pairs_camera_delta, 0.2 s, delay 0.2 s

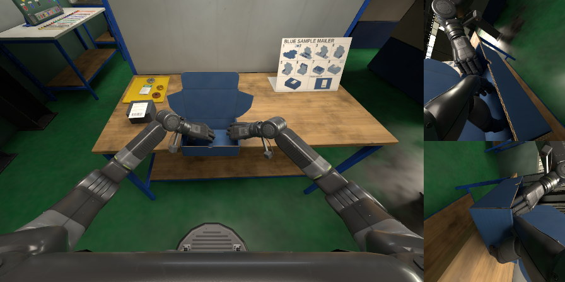R 117 -28 724, 0 -3 100, -99 10 0, 5, tips 14 38 123, 20 58 125, 4 58 124, -12 59 121, -28 57 109. L -50 1 712, 2 33 94, -100 2 1, 72, tips 12 -4 124, 19 -92 125, 4 -90 125, -12 -91 122, -27 -93 108. Base. Head 0 52. Camera 1429, 0 -62 -79

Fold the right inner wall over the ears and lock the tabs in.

R: position x=+2 y=+2 z=+2 rotation rx=+0.2 ry=+1.5 rz=+1.4 grip=-4 thumb thumb_x=+3 thumb_y=+16 thumb_z=-6 index index_x=+0 index_y=-9 index_z=-3 middle middle_x=+0 middle_y=-3 middle_z=-1 ring ring_x=+0 ring_y=-1 ring_z=+0 little little_x=+0 little_y=+1 little_z=+0 | L: position x=-5 y=-38 z=-55 rotation rx=-0.8 ry=-1.1 rz=+1.0 grip=+5 thumb thumb_x=+3 thumb_y=+3 thumb_z=+0 index index_x=+3 index_y=-1 index_z=+0 middle middle_x=+0 middle_y=-2 middle_z=+0 ring ring_x=+0 ring_y=-2 ring_z=+0 little little_x=+0 little_y=-2 little_z=-1 | base forward=+0 left=+0 turn_left=+0.0
